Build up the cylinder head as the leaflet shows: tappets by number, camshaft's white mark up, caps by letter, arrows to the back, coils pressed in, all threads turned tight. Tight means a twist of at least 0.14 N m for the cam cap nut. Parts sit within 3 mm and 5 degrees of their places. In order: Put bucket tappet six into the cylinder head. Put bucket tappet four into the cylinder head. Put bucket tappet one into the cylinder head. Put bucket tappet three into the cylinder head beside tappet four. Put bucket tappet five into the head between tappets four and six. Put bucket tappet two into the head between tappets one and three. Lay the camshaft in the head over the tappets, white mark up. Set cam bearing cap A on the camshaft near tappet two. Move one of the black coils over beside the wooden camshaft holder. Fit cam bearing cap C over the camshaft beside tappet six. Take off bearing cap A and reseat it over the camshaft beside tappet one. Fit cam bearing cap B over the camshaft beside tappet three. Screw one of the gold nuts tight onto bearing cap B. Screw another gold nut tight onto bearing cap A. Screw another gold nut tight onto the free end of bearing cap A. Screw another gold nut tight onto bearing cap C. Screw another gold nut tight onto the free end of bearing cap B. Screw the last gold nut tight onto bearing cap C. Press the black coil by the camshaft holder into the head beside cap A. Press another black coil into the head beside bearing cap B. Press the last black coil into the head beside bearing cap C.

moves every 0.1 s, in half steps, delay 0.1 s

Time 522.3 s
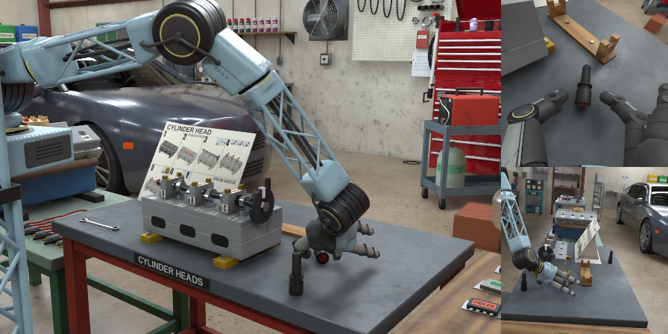C512 R546623567497564577599491511056t500459676i530625657m500538678r470624657e473490511

R498510505500510500500
hold
hold
hold
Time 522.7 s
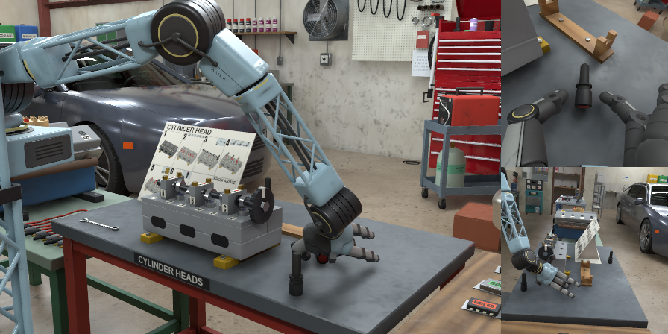C512 R546625568502564577600491504056t500459676i530625657m500538678r470624657e472490510

hold
Rt500504500m500496500
Rt500505500m500495500
Rt500506500m500495500
Rt500506500m500495500
Rt500506500m500495500
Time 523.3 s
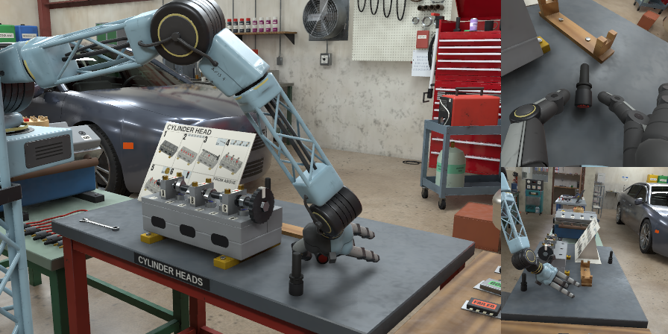C512 R546625568503564577600491504048t500462676i530625657m500534678r470624657e472490510

Rt500506500m500495500
Rt500506500m500495500
Rt500506500m500495500
Rt500506500m500495500
